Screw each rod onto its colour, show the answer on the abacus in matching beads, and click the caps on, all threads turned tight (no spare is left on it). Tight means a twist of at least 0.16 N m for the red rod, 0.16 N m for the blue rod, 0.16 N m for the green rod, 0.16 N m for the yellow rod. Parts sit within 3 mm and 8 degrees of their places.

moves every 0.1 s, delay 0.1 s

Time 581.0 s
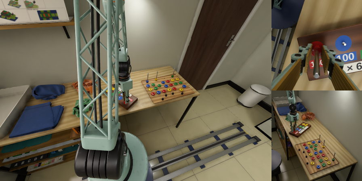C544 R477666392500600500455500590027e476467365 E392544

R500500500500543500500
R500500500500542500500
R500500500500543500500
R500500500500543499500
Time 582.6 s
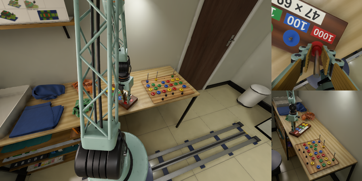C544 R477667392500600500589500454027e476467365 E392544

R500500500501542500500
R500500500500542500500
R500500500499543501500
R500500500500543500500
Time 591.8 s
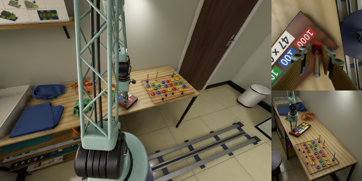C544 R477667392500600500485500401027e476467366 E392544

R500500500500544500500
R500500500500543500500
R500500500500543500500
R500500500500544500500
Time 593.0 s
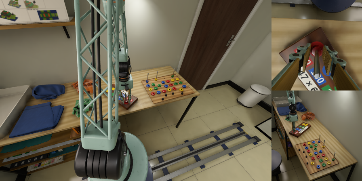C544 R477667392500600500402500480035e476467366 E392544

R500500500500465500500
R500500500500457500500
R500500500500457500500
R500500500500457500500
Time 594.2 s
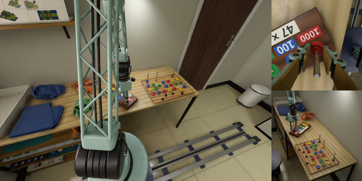C544 R477667392500600500536500407035e476467366 E392544

R500500500500457500500
R500500500500457500500
R500500500500457500500
R500500500500458500500
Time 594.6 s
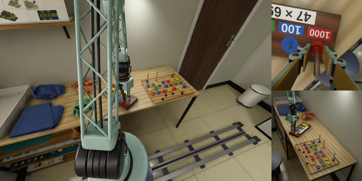C544 R477667392500600500584500446035e476467366 E392544

R500500500500458500500
R500500500500459500500
R500500500500464500500
R500500500500471500465
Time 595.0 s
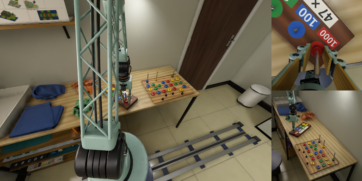C544 R477667392500600500600500504035e476467366 E392544

R500500500500481500500
R500500500500489500500
hold
hold
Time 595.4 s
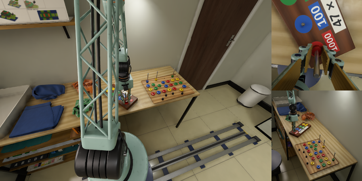C544 R477667392500600500596500529027e476467366 E392544

hold
hold
R500500500500517500500
R500500500500535500500
R500500500500542500500
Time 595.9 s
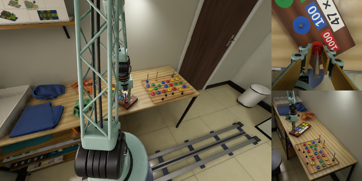C544 R477667392500600500599500513027e476467366 E392544

R500500500500542500500
R500500500500542500500
R500500500500543500500
R500500500500543500500
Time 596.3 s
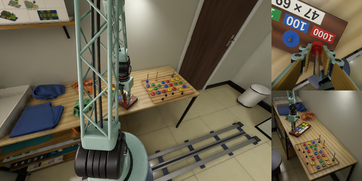C544 R477667392500600500588500453027e476467366 E392544

R500500500500542500500
R500500500500542500500
R500500500500542500500
R500500500500543500500
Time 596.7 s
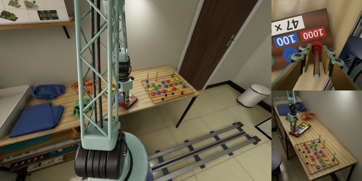C544 R477667392500600500544500410027e476467366 E392544

R500500500500543500500
R500500500500542500500
R500500500500542500500
R500500500500542500500
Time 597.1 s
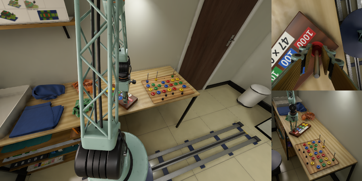C544 R477667392500600500483500401027e476467366 E392544

R500500500500543500500
R500500500500542500500
R500500500500543500500
R500500500500543500500
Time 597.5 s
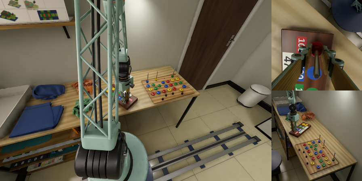C544 R477667392500600500429500430027e476467366 E392544

R500500501500543500500
R500500501500536500500
R500500500500495500500
hold
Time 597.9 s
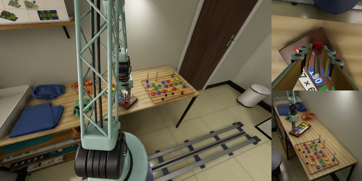C544 R477667392500600500403500475027e476467366 E392544

hold
hold
hold
R500499500500511500500
R500499500500521500500
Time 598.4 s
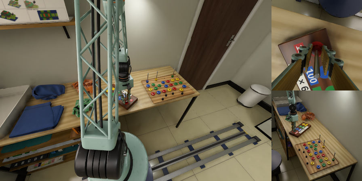C544 R477667392500600500409500459026e476467366 E392544

R500499500500518500500
hold
hold
hold
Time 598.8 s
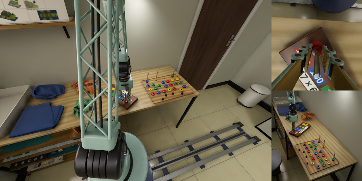C544 R477667392500600500402500478027e476467366 E392544

R500499500500501500510
R500499500500501500508
hold
hold
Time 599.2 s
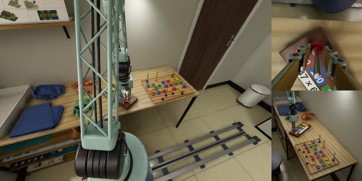C544 R477667392500600500402500479037e476467366 E392544

hold
hold
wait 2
R500500500500483500500
R500500500500467500500
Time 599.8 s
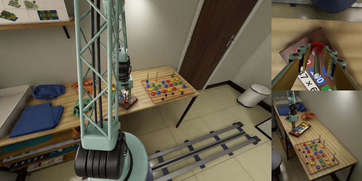C544 R477667392500600500403500477035e476467366 E392544

R500500500500459500500
R500500500500459500500
R500500500500459500500
R500500500500460500500
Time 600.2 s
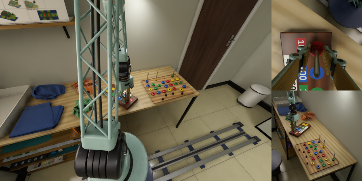C544 R477667392500600500432500427035e476467366 E392544

R500500500500460500500
R500500500500460500500
R500500500500460500500
R500500500500460500500
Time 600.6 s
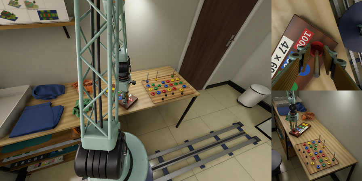C544 R477667392500600500485500401035e476467366 E392544

R500500500500460500500
R500500500500461500500
R501500500500466500500
R501500500500473500465
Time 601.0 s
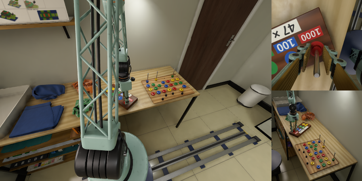C544 R477667392500600500541500409035e476467366 E392544

R500500500500482500500
R499500500500490500500
R500500499500495500500
hold
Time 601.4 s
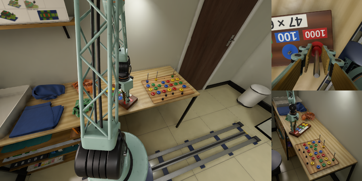C544 R477667392500600500561500421027e476467366 E392544

hold
hold
hold
R500500499500517500500
R500500499500534500500
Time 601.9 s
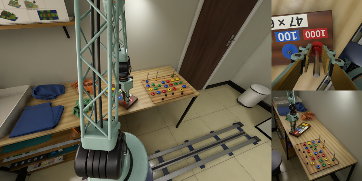C544 R478667392500600500562500422027e476467366 E392544

R500500500499542500500
R500500500500490500500
hold
hold
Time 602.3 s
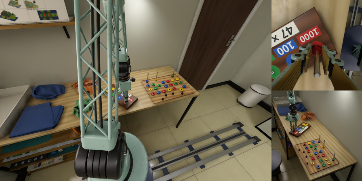C544 R477667392500600499532499405027e476467366 E392544

hold
hold
R500500500499514500500
R500500500498529499500
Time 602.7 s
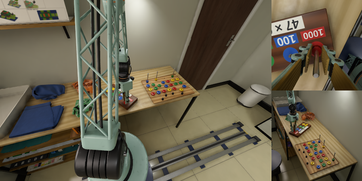C544 R477667392500600501550501414026e476467366 E392544

R500500500498538500500
R500500500500540500500
R500500499501542500500
R500500500500542499500
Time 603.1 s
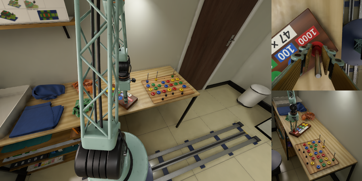C544 R477667392500600499505499400028e476467366 E392544

R500500500498541500500
R500500500499541500500
R500500500501541499500
R500500500501542499500
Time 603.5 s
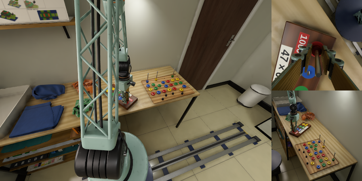C544 R477667392500600498447498415027e476468366 E392544

R500500500500542499500
R500500500499541500500
R500500501500529500500
R500500500500514500500
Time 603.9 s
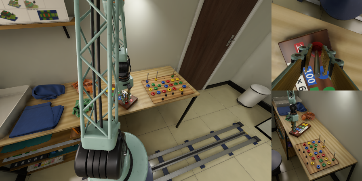C544 R477667392500600499408500460027e476467366 E392544

hold
hold
R500500500500500500510
hold
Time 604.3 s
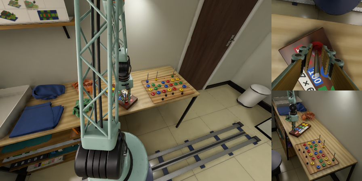C544 R477667392500600499404500472026e476467366 E392544

hold
hold
hold
R500496500
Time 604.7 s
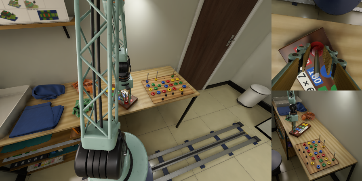C544 R477667392500600499404500472036e476467366 E392544

R500490500500499500509
R500479500500495500500
R500468501500489500500
R500455500500481500500
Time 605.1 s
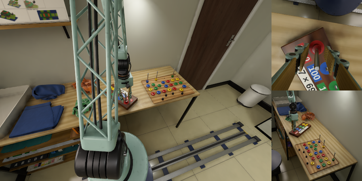C544 R477661392500600499406500467045e475464361 E392544

R500448501499474500500
R500448501499468500500
R501454501499465501500
R504463507499464501500
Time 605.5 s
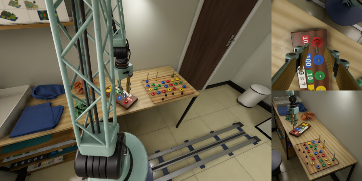C544 R477640392500600500426500433045e474453339 E392544

R509471515499464500500
R518479528499464500500
R526485538499464500500
R532491548499464500500
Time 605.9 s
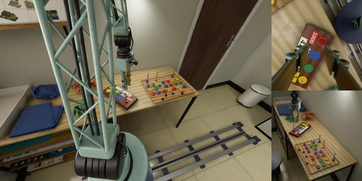C544 R483628400500600499470499405045e475449329 E392544

R533495551500464500500
R535499551501464500500
R535502551501464500500
R535504551502464499500
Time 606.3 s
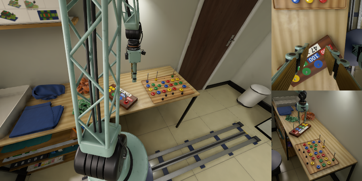C544 R496626420499600498522498403045e482454341 E392544

R535506551502464499500
R534508550502464499500
R534510551502464499500
R534511550502464499500
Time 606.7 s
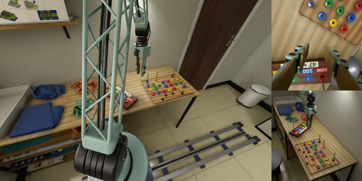C544 R511628441499600497568498427045e490463357 E392544

R534513550502464500500
R532517547502464500500
R530519544503464500500
R524520536503467499500
